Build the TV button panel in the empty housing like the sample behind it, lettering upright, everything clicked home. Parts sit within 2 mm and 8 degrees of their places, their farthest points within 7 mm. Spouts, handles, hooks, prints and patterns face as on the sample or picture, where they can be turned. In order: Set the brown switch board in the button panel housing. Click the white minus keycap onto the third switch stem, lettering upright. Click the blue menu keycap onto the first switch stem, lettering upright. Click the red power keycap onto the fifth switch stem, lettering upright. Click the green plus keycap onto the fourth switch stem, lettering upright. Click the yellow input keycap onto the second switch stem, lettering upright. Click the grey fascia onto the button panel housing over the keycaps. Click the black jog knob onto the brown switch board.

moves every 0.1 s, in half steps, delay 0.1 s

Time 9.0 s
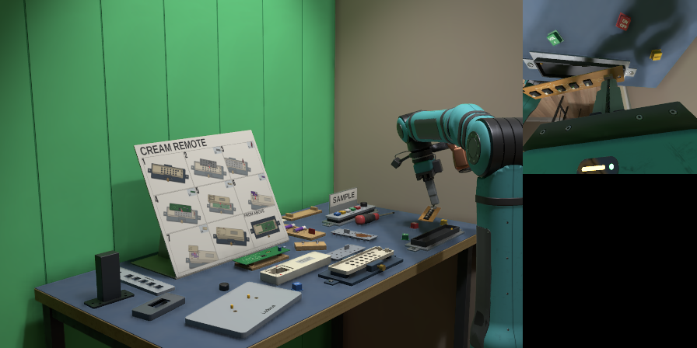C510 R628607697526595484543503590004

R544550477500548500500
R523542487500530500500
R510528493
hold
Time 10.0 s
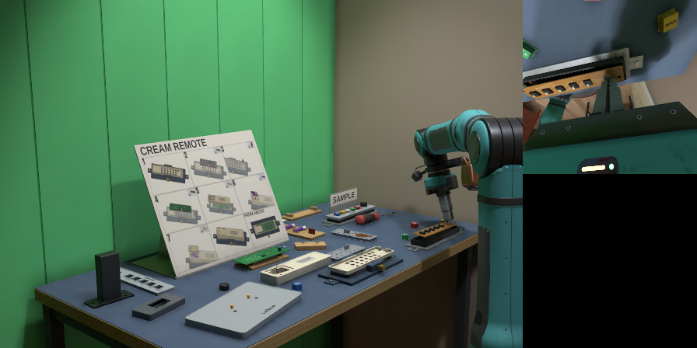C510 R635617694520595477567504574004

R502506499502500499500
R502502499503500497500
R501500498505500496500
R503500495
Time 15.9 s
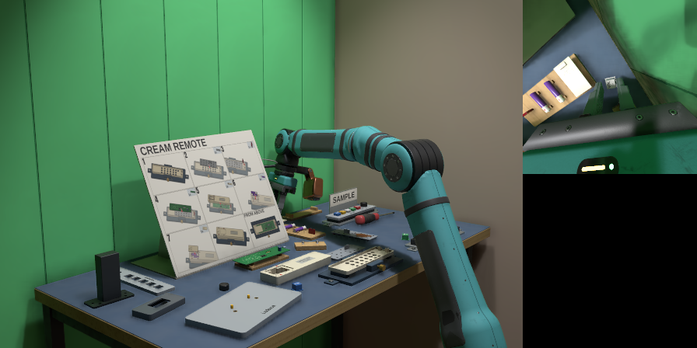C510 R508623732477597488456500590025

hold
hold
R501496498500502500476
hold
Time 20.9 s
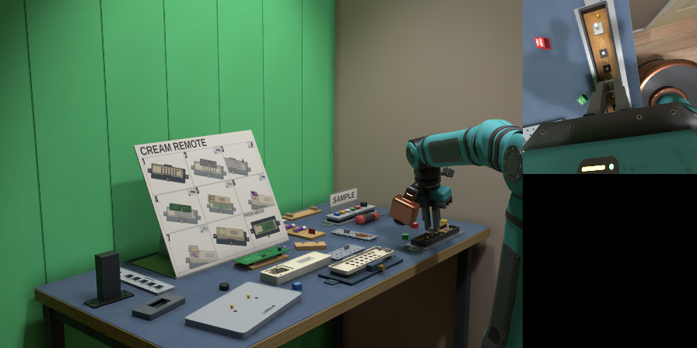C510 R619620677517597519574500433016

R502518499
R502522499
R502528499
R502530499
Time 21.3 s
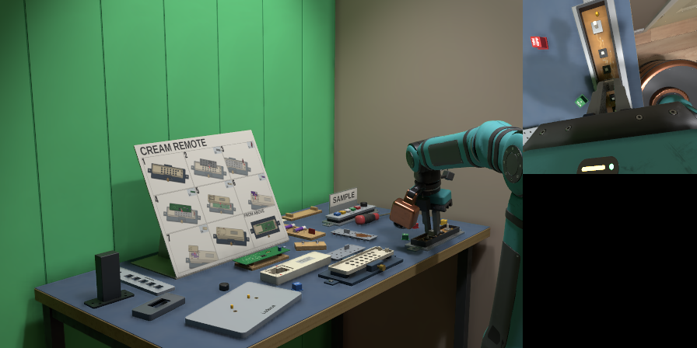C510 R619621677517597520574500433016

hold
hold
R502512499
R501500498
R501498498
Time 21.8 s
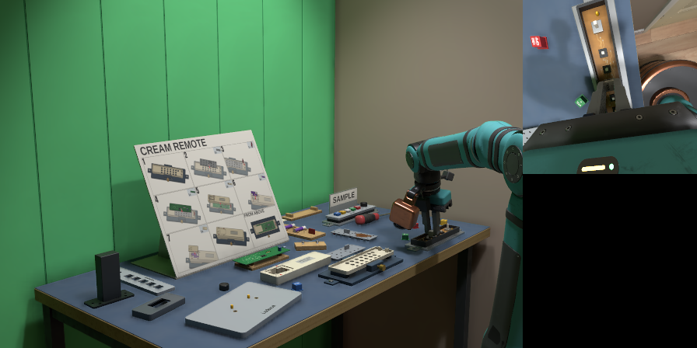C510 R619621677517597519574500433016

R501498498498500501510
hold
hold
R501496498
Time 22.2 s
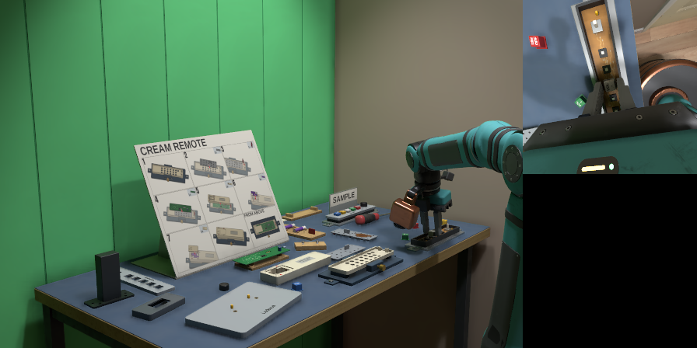C510 R619622677517597518574500433026

R499494498
R496480495
R491466490501504502500
R471460471497516505503
R448466448494530510500
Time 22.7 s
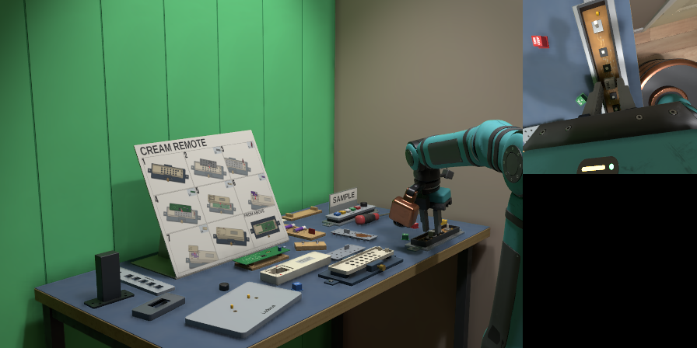C510 R618618676517597518574500432026

R424478428492542517500
R410488415494548522500
R403494407496552530500
R400496403497554534500
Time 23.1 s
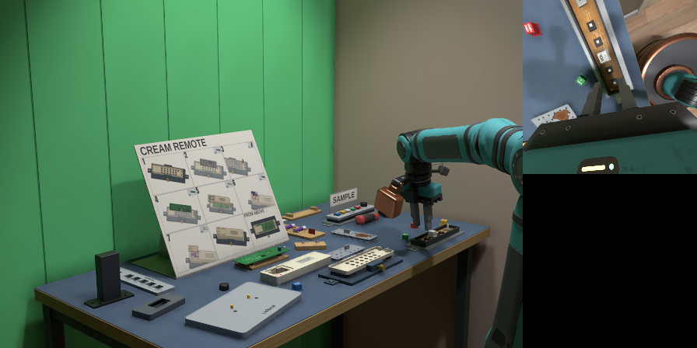C510 R606615665511599512556503417029

R400498401500554537500
R398498404502554537500
R398500404506552536500
R398498404507552533500
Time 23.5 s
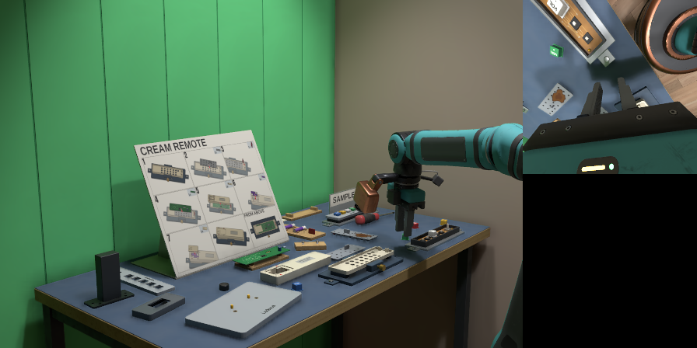C510 R591615652498599511531511405029

R398498404509552531500
R398498404506554528500
R401500407504552522500
R404500410501550518500
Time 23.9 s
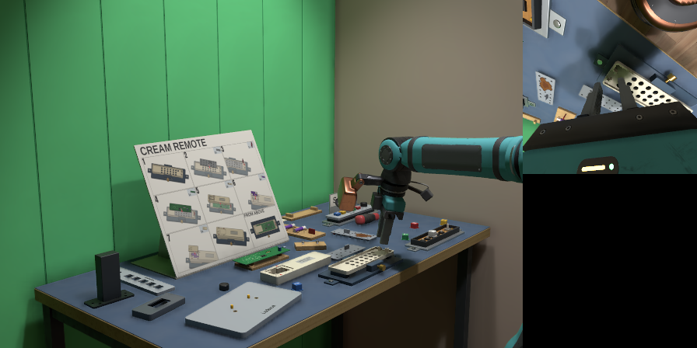C510 R574615636486597518499518402029

R407500414497548513500
R407498414493548512500
R405498412491550511500
R402498409488552510500
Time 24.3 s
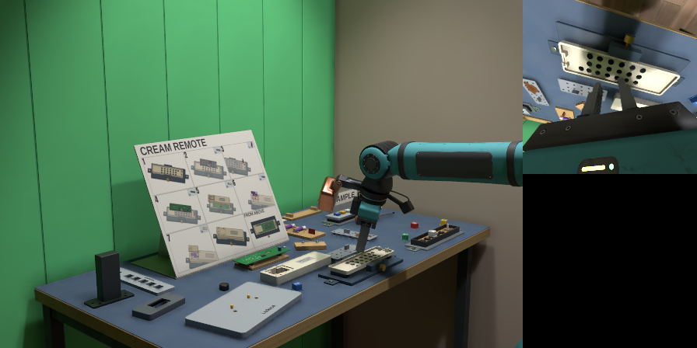C510 R557615620484596523466516407029

R399498408486552510500
R397500406485552513500
R396500404487552514500
R396500404489554513500
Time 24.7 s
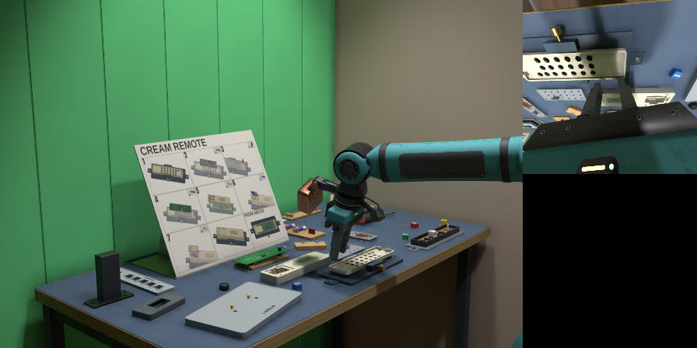C510 R540615605485597521439508421029

R401504407495552512500
R410508415499548511500
R429516431503538510500
R451524451502524508500
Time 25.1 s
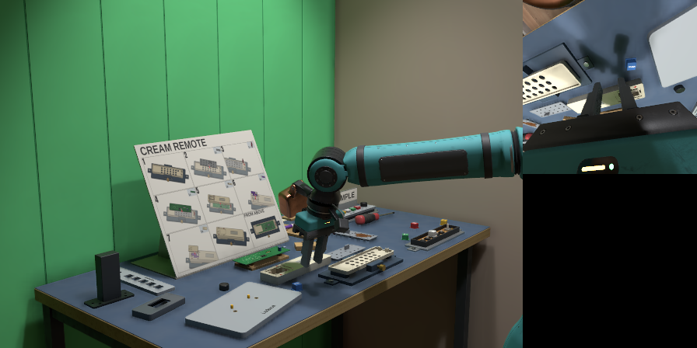C510 R524615591485596523419502442029

R474522472501512504500
hold
R497504497
hold
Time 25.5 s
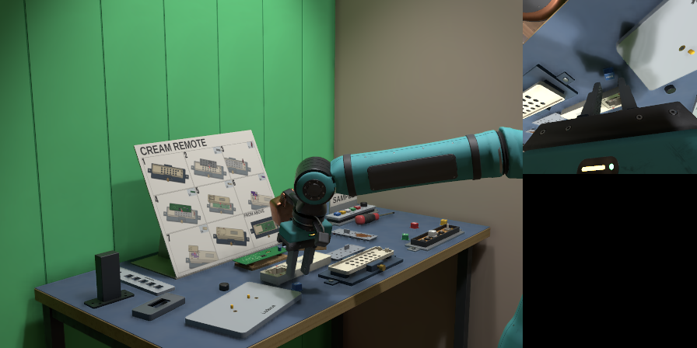C510 R519619586485596525414500448029

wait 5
R502500501
hold
hold
hold
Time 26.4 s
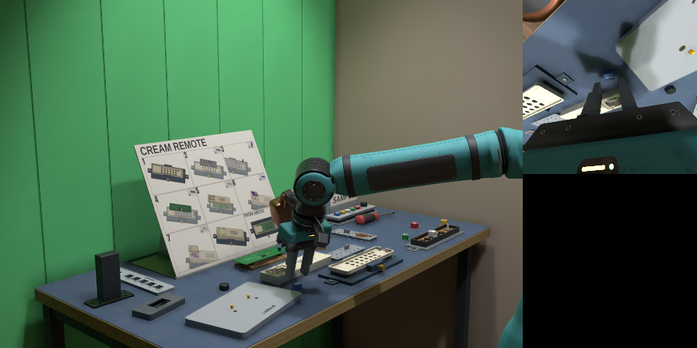C510 R519619587485596525414500448029

R502500499
R502512499500502500500
R502526499
R502534499
R502532499
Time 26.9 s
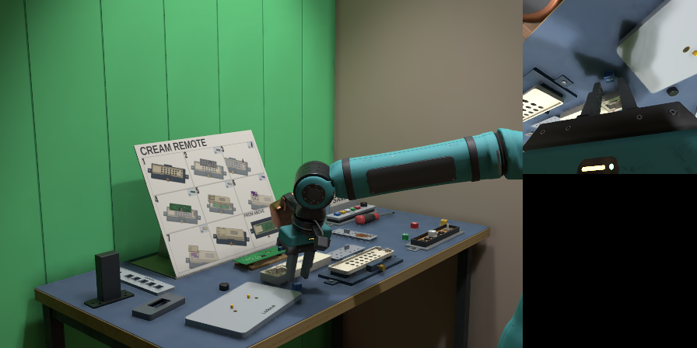C510 R519622587485596525414500449029

R502520499
hold
hold
R501498498500500500471
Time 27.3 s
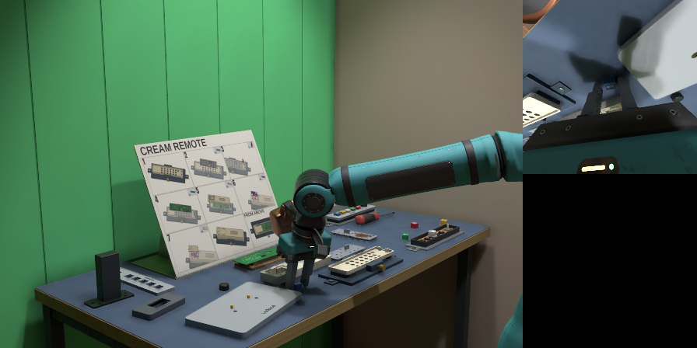C510 R519625587486596525414500449029

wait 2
R502498499
R502496499
R502480499
R507462502
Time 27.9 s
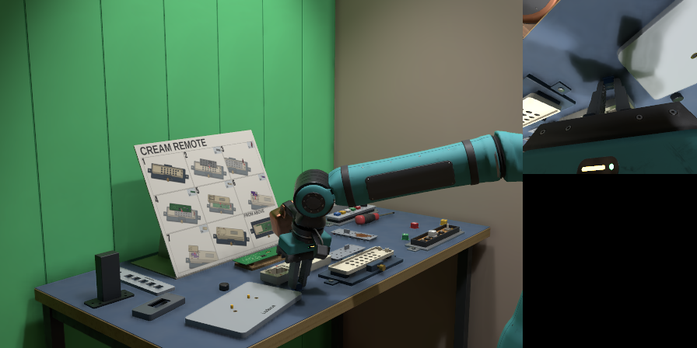C510 R519625586486596525414500449016

R524440518500496500500
R546430539500494500500
R571442561500492500500
R588460577500492500500
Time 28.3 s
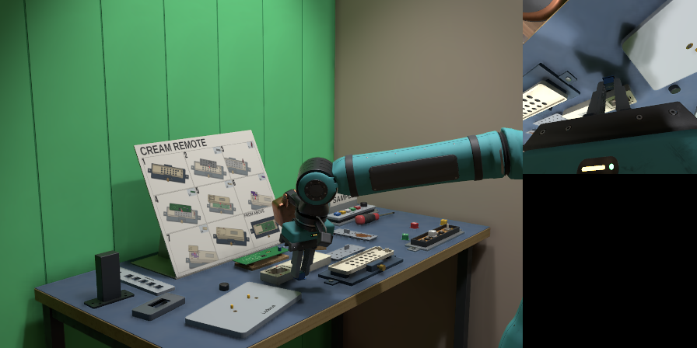C510 R522618589485596524415500448016

R599480587500492500500
R602492590502490499500
R602498592502490499500
R602500590502490499500
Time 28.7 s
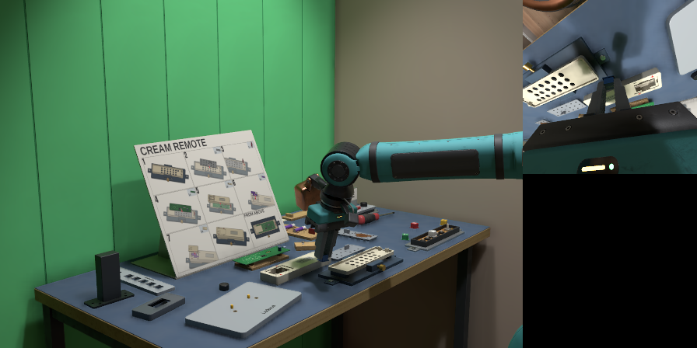C510 R539613604483596523418499443016

R601498588502492499500
R598498585502492499500
R596500583502492499500
R594500584502492499500
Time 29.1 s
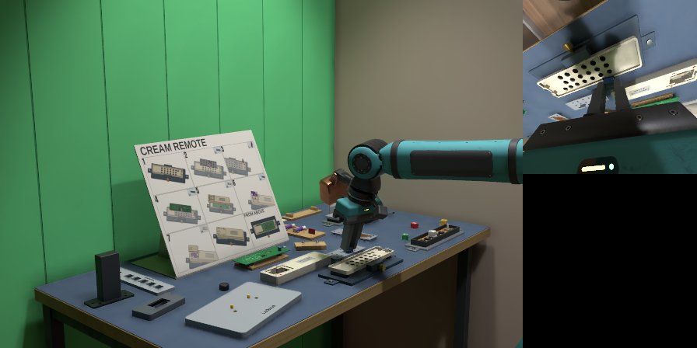C510 R555613618482596522421499438016

R594500584502492499500
R594500584501492498500
R595500586501492498500
R597500587501492498500
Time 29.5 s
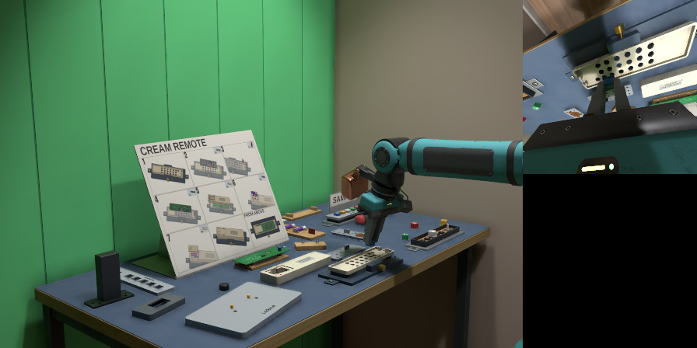C510 R571613632480596521424499435016

R599500589502492499500
R602500590501490498500
R602500592501490498500
R602500592501490498500
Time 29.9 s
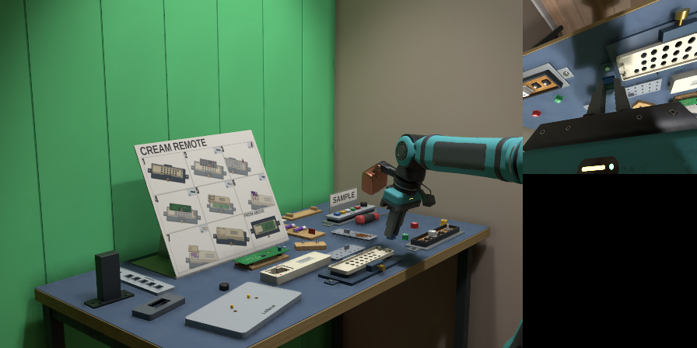C510 R585613645479596521427499431016

R602504590499492498500
R598510585499492498500
R585516574500492500500
R561524556
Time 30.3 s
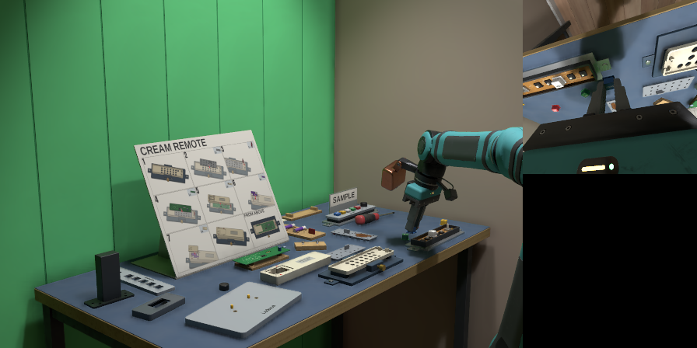C510 R601613659479596519431499427016

R538526533
hold
hold
R502502499
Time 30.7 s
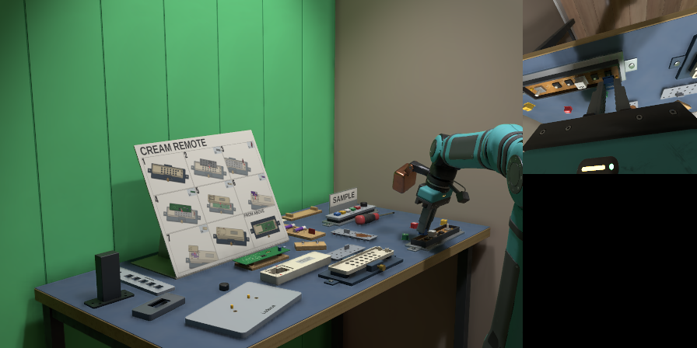C510 R609617667478596519433499426016

hold
hold
hold
hold
hold
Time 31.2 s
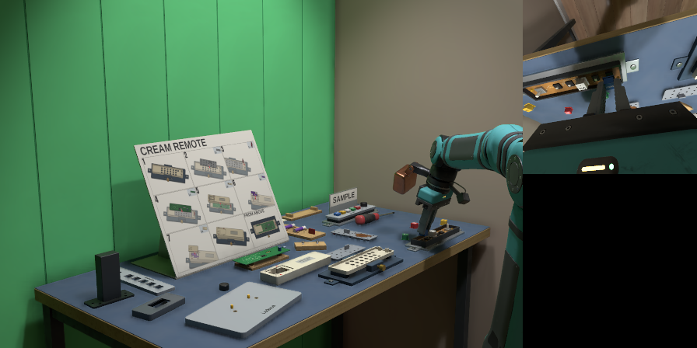C510 R609618667478596519433500426016

R499498498
hold
hold
R501498498
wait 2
R501506498
R499512498
R499516498
R499516498
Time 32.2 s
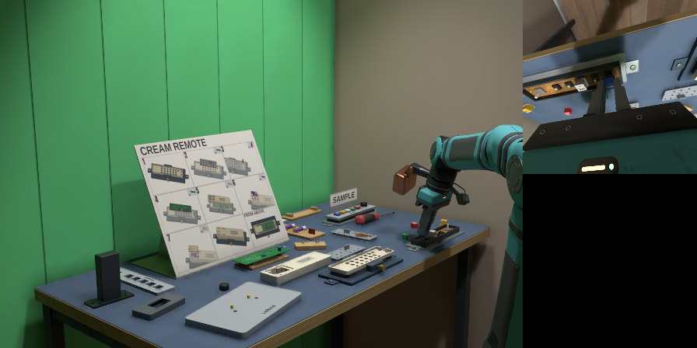C510 R609619667478596519433500426016

R502518499
R500520500
R500522500
R498528501
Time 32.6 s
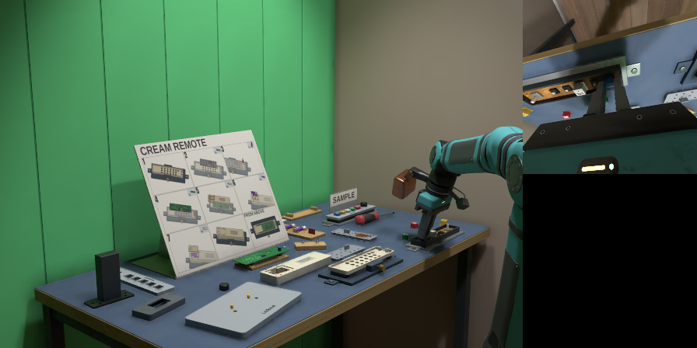C510 R609621667478596520433500426016

R500530500
hold
hold
R500514500
R501502498498500499510
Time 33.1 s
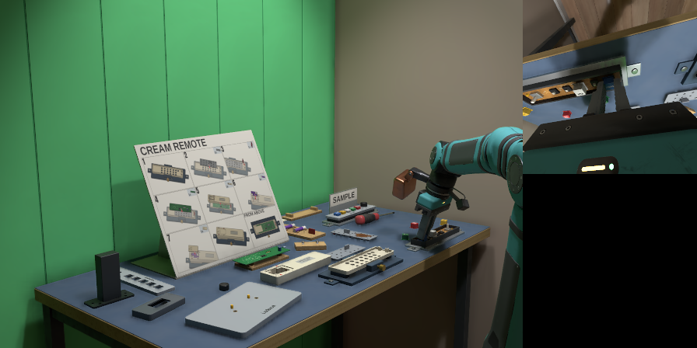C510 R609621667478595520433500426016

R501498498
hold
hold
R502494499
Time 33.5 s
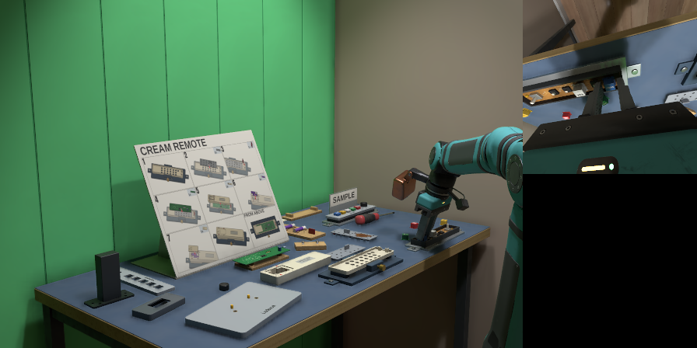C510 R609622667479596519433500426026

R503480503
R504466513
R507460548501506502503
R509466585502512501500
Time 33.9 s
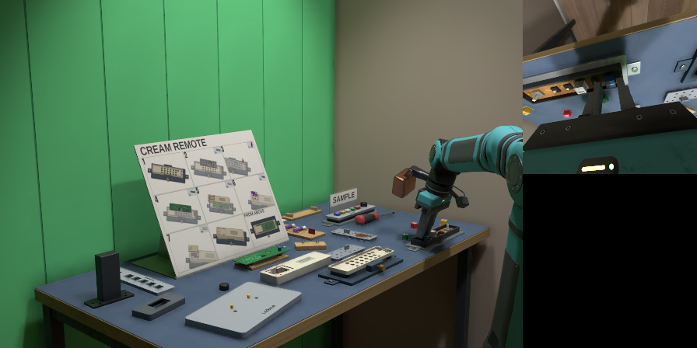C510 R609619667479596519433500426026

R514478618503516503500
R516488633503518503500
R518496638503518503500
R518500638503520503500
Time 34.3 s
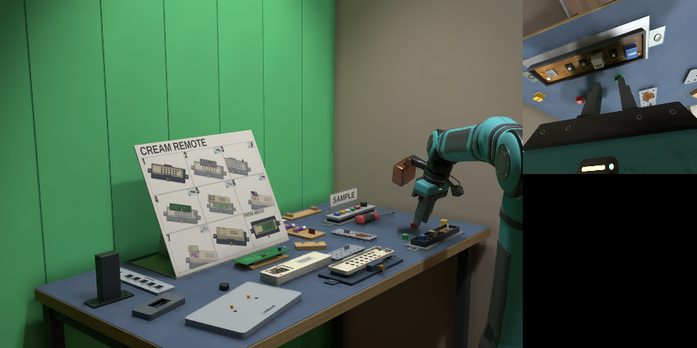C510 R611615687479595522427499432029

R517504634504518501500
R515510620504518501500
R511518590504512501500
R507524556502508501500
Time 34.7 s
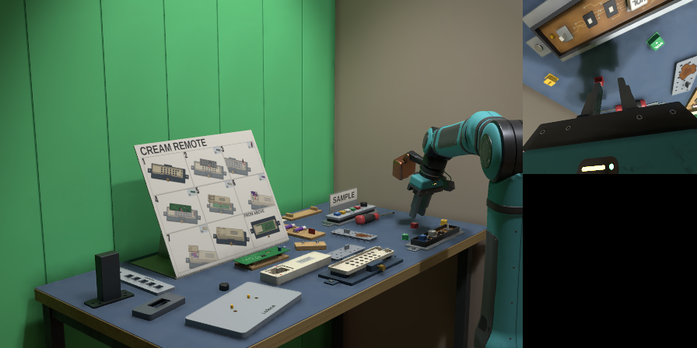C510 R614616709480595525420500440029

R503518526
hold
hold
hold
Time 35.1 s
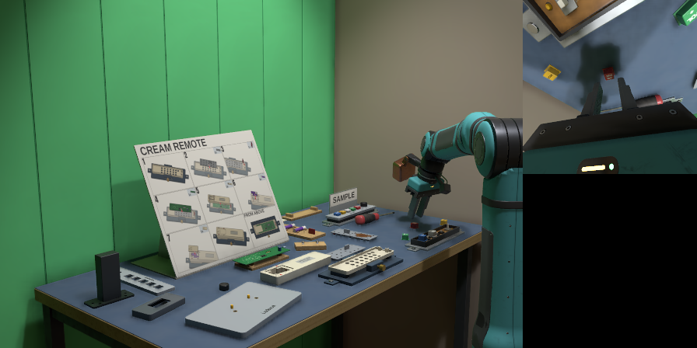C510 R615619714481594526419499442029

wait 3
R501496496
hold
hold
R499512496
R499526498500502500500
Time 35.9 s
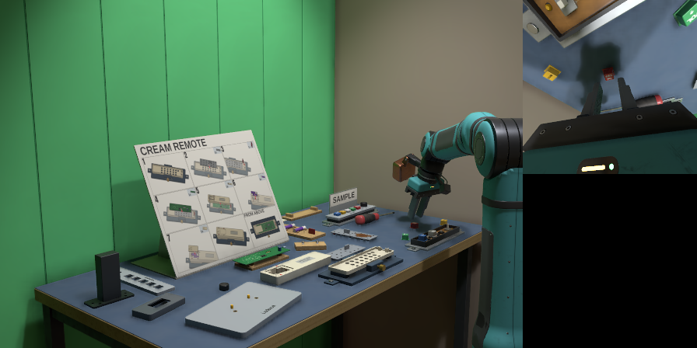C510 R615620714481594527419500442029

R499534498
R501530498
R501518496
hold
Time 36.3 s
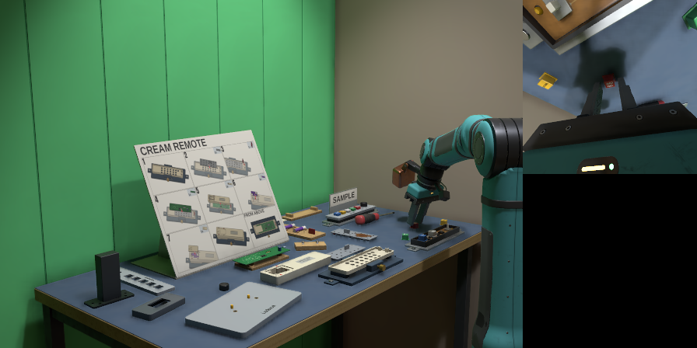C510 R615625714481595526418500442029

hold
R499496498502500499471
hold
hold
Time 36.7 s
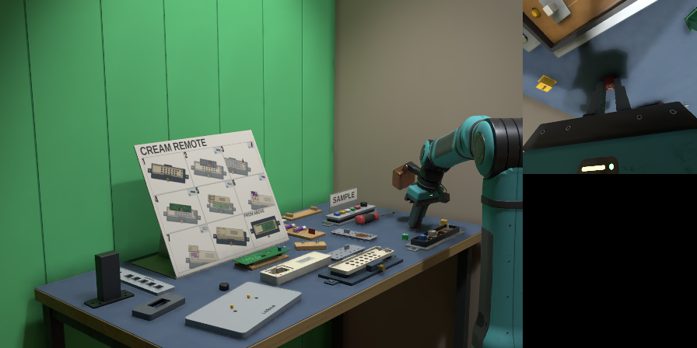C510 R614625714481594527418500443016

R501498498
R501494498
R501480498
R502462493500498500500
R513440473500492500500
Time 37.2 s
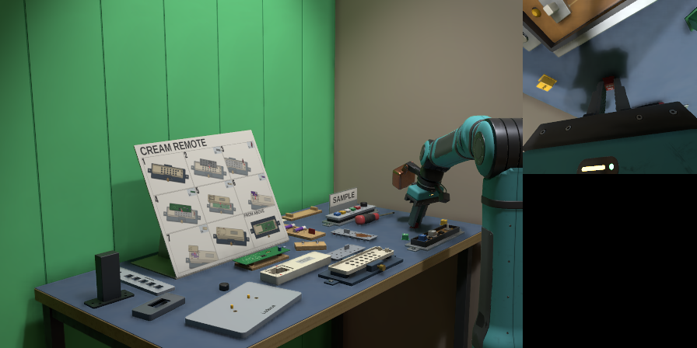C510 R615625714481594527418500443016

R525428447500484500500
R541438416500478500500
R551460394500474500500
R556488387500474500500
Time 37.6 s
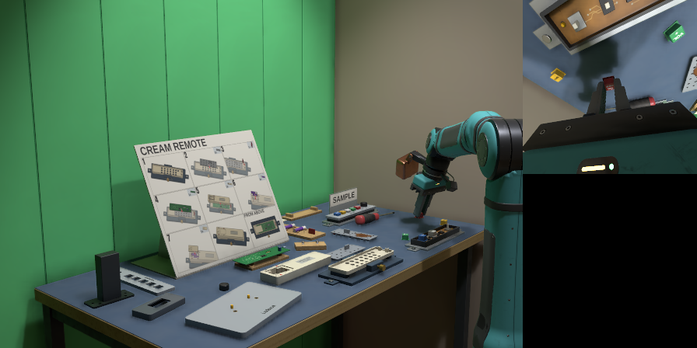C510 R618615707479594526422500437016

R553506392498476501500
R540518418498484501500
R525524447498490501500
R511522474
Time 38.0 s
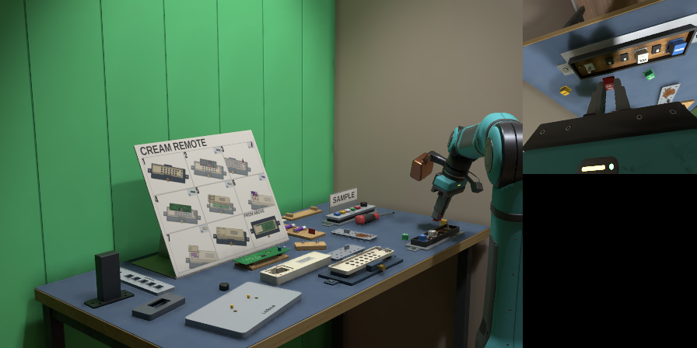C510 R626614690475594523432500427016

hold
hold
hold
hold
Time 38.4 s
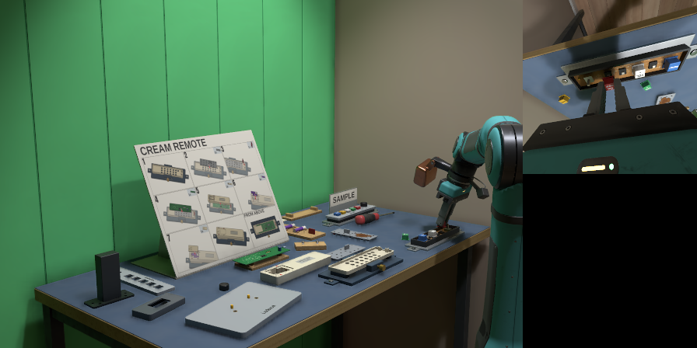C510 R627617687475594522433500426016

R501504498
R501512498
R501516498
R501516498
R499518498
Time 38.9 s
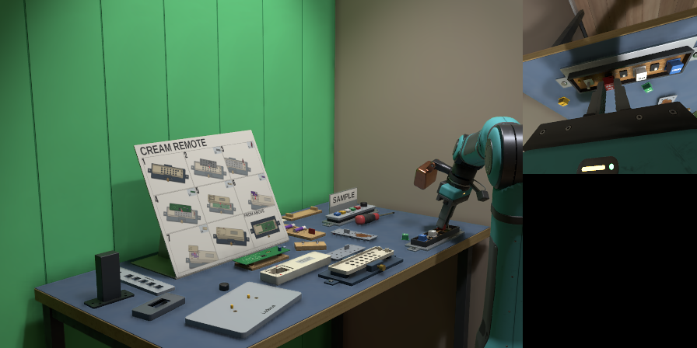C510 R628620687475594522433500426016

R499520498
R499522498
R499528498
R498530501
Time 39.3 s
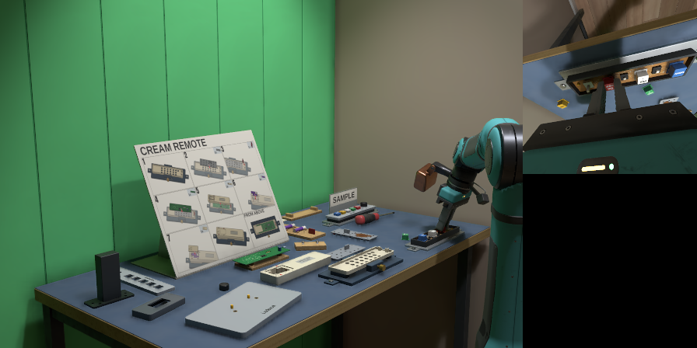C510 R628621687475594523433500426016

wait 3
R499512498
R501500498
R501498498
R501496498499500498510
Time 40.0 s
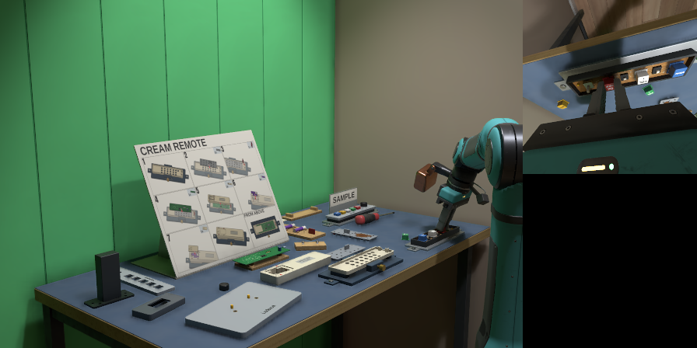C510 R628621687475594522433500426016

hold
hold
hold
R499494498
R497482497
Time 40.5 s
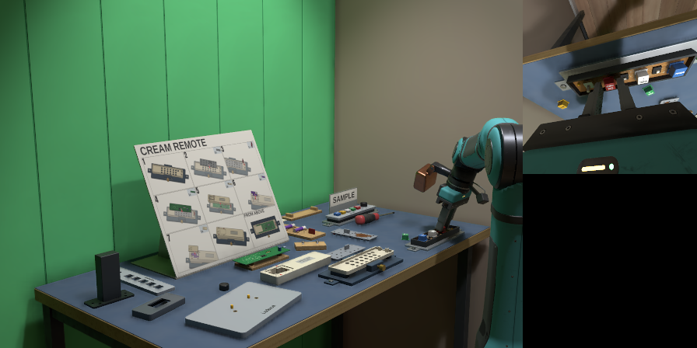C510 R628621687476594522433500426026

R495470495501504502503
R486464494500516500500
R473470493500534500500
R456478491500556500500
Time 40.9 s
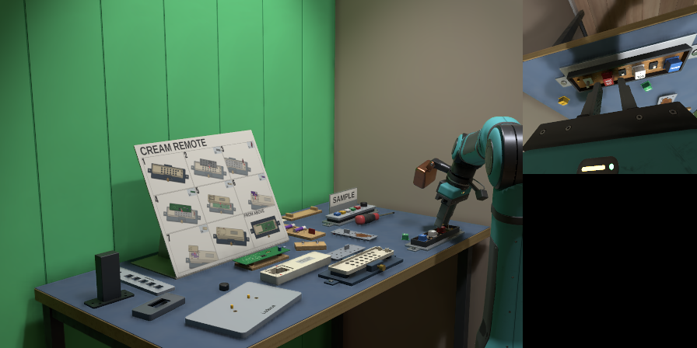C510 R627618687476594522431500427029

R442484491500572500500
R432490488500582500500
R428494487500586500500
R428498487500588500500
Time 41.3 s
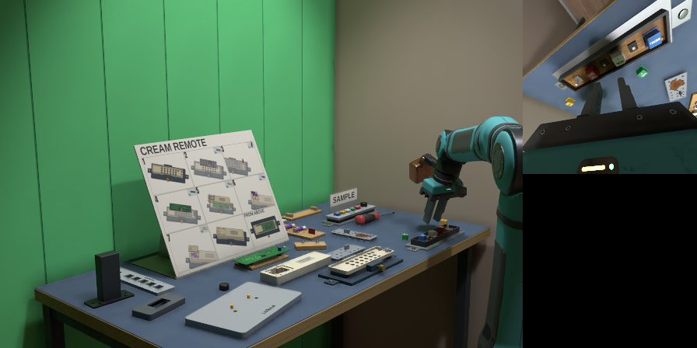C510 R617615686488595529407500462029

R430500488500588500500
R437504491500580500500
R448510492500568500500
R463516494500546500500
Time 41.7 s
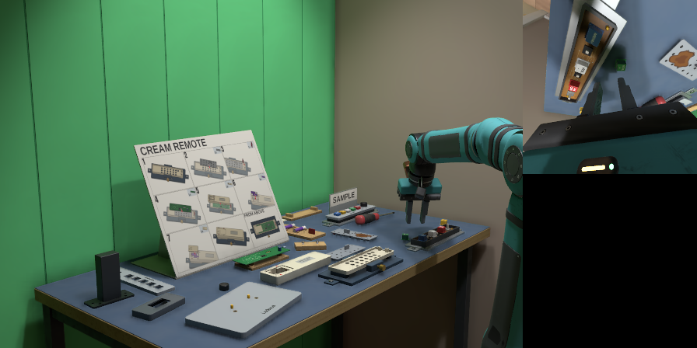C510 R605616684503595531400500510029

R478520494500526500500
R488516495
hold
R499502498
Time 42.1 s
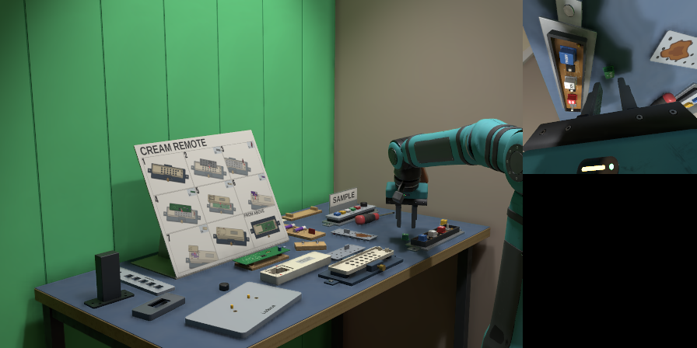C510 R601619684508595531403500525029

R501500498
hold
hold
hold
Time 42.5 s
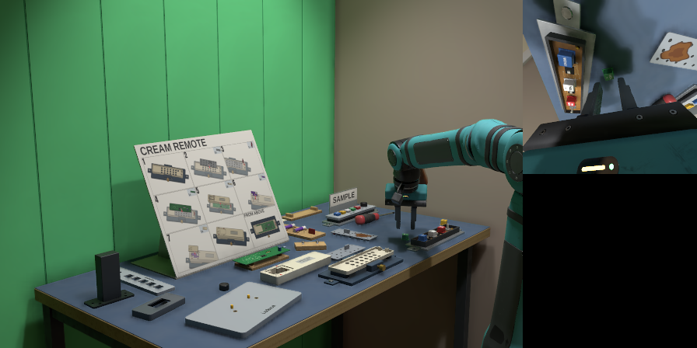C510 R601619683508595531403500525029

R502514499
R502528499
R502536499
R501530498
R501518498
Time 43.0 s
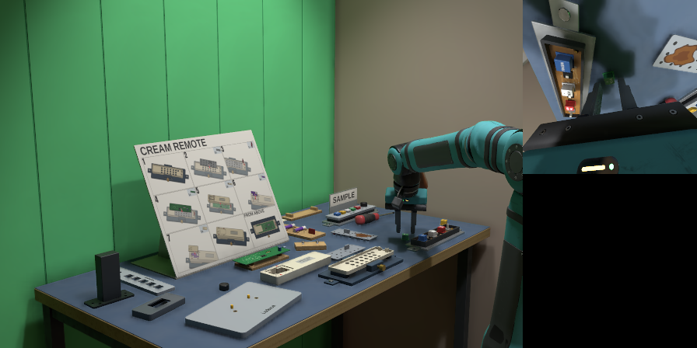C510 R601623684508595530403500525029

hold
hold
R499498498500500500471
hold
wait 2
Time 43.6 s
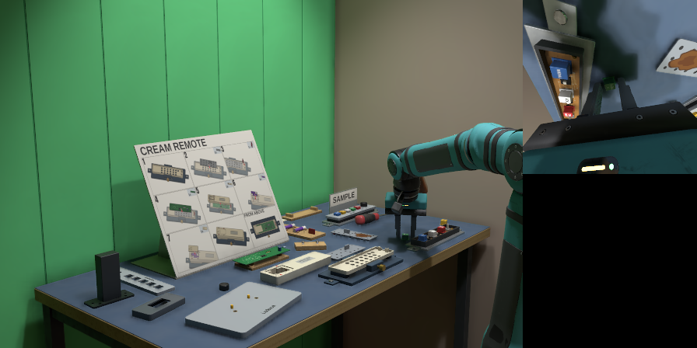C510 R601625684508595530403500525029

hold
hold
R501494498
R501482498
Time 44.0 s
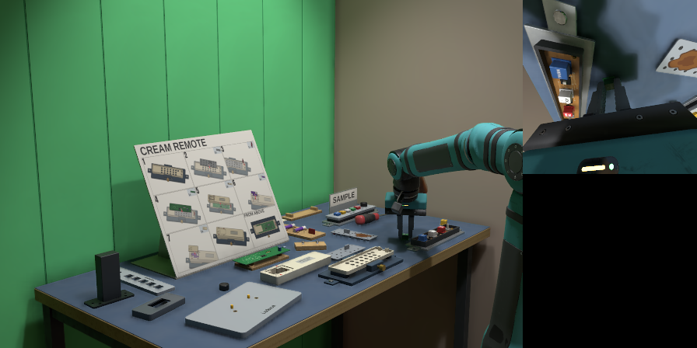C510 R601625684508595530403500525016

R503468497500502500500
R508452498500510500500
R518444497500522500500
R536444496500532500500
